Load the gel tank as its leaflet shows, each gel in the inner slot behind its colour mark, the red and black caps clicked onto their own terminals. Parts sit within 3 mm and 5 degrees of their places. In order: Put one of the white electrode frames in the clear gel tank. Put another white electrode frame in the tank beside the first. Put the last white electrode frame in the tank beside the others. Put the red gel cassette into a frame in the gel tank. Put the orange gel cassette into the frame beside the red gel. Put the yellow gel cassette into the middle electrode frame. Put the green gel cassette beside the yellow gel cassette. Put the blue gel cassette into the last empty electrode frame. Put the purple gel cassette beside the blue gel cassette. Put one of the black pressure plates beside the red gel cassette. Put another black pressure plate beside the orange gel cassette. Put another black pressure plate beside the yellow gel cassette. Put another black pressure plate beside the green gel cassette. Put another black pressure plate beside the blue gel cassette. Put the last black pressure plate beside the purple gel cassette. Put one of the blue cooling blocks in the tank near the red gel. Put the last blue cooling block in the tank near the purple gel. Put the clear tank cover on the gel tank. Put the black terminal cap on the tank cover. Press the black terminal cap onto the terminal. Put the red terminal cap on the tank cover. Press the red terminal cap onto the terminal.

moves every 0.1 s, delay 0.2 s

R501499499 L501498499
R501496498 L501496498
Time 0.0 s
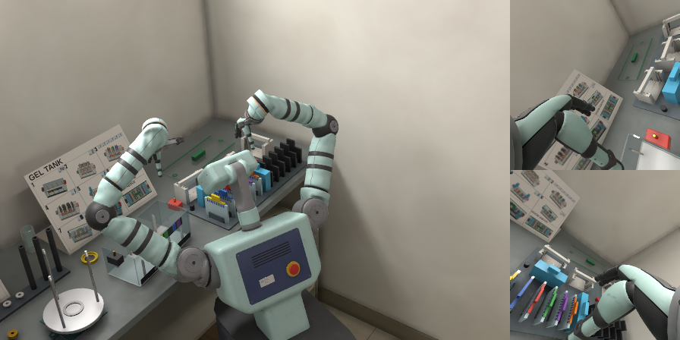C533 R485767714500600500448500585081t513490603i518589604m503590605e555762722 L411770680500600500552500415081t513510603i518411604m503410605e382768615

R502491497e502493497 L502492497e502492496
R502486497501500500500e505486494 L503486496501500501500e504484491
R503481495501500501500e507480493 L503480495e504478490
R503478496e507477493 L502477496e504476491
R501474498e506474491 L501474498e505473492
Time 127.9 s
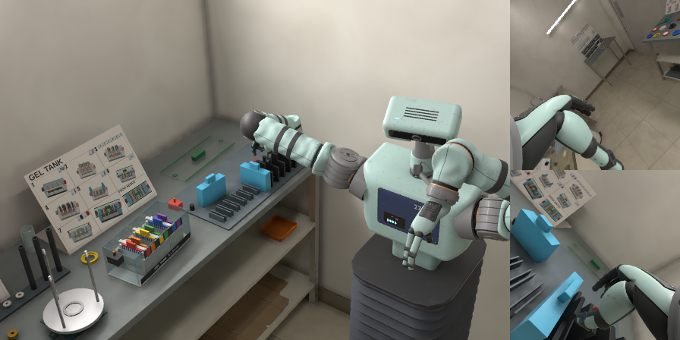C533 R498804748486598510420483558028t512511605i512567605m506536562e496732676 L581713499500600500562500578081t513510603i518411604m503410605e663702511

R502510500
R502511500
R502510500t500503500i500497500
R502507500t500505500i500495500
R501503500t500505500i500495500
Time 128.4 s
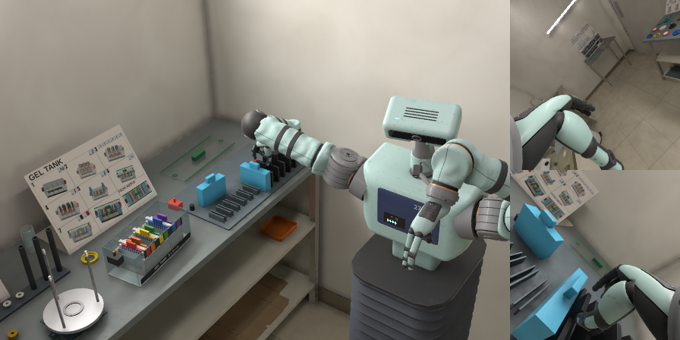C533 R498809748486599510420483558028t512511605i512567605m506536562e497732678 L581714499500600500562500578081t513510603i518411604m503410605e663702511

Rt500505500i500495500
Rt500502500i500494500
Rt500503499i500497499
Rt500507499i501493499m500500499
Rt501512498i502490498m500500497
Rt501512498
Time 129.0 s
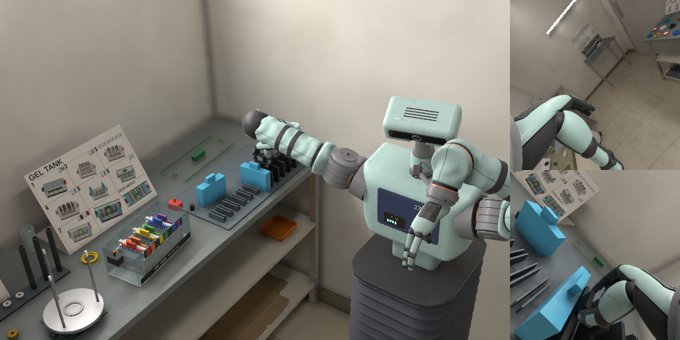C533 R498811748486599510420483558021t513515605i512562606m506536562e497732679 L581714499500600500562500578081t513510603i518411604m503410605e663702511

R502496500t501513498i501488498m500500497
R502485500t501512498m500500497
R501471500
R501458500m500500497
R502450499
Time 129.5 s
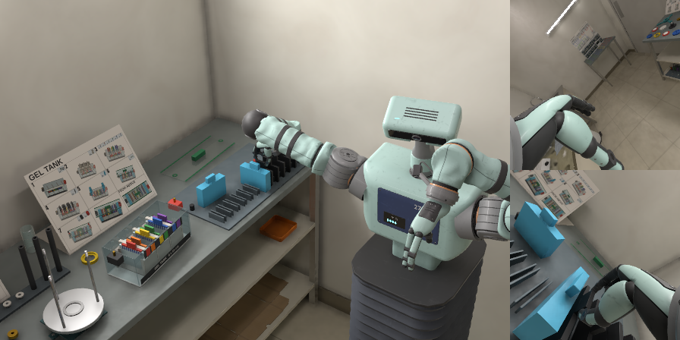C533 R498808748486599510420483558019t513517605i512561605m506537558e497732678 L581714499500600500562500578081t513510603i518411604m503410605e663702511

R501447499
R498448497m500500498
R487459486
R475473473500499501500
R468486465m500501499
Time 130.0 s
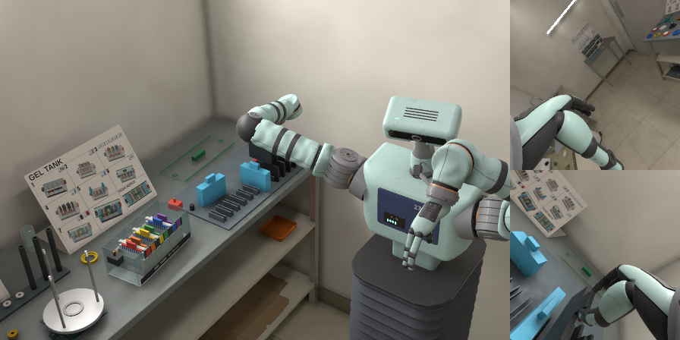C533 R497782747487599510420483558019t513517605i512561606m506537555e493729668 L581714499500600500562500578081t513510603i518411604m503410605e663702511

R465495463500499500500
R465498462499498500500e490509453
R465499462e494509454
R465499462500499501500
R465498463500498501500
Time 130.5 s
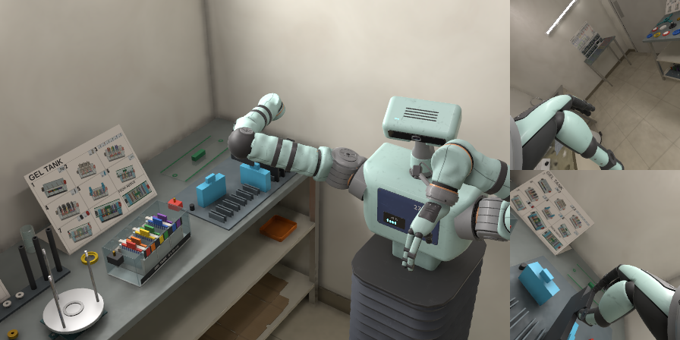C533 R480775728486599510419483556020t513517605i512561606m506537553e487731644 L581714499500600500562500578081t513510603i518411604m503410605e663702511

R465499462
R465499461
R465498462500498500500
R464498462
R464499462499499500500
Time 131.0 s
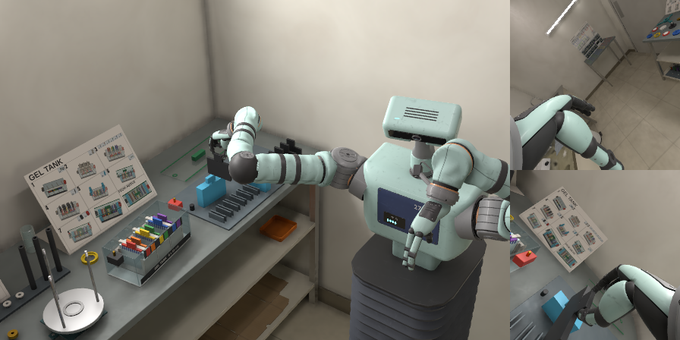C533 R462776708485598510418482555020t513517605i512561606m506537553e489736619 L581714499500600500562500578081t513510603i518411604m503410605e663701512

R465499462499498500500
R465498463
R465498462500499501500
R464499462500499501500
R464499462500498501500
